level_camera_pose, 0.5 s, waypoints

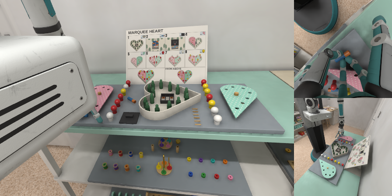R -283 342 483, 0 100 0, 26 0 97, 13, tips 0 -14 147, 102 -33 138, 8 12 147, -8 12 146, -102 -33 138. Base. Camera 1179, -4 52 85, 100 8 0
R429586371500600500526500597013t500500500i500500500m500500500r500500500l500500500 B500500500

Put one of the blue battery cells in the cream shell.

R445571375503600500551499586000t500504499i505499496m499498499r500498499l498500499
